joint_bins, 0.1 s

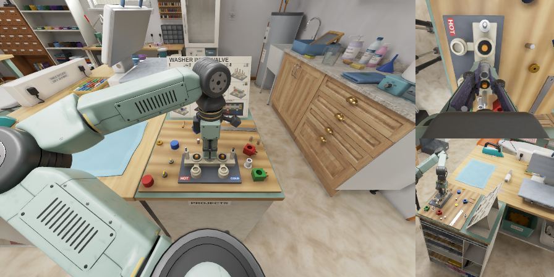R joints -69 110 63 126 58 97 26, 557 -8 79, 0 0 -100, 100 0 0, 17. Torso joints 560. Base. Head 0 43. Camera 239 0 435, 73 0 -68, 0 -100 0

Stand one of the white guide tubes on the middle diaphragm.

128 128 128 128 128 128 128 65 128 128 128 128 128 128
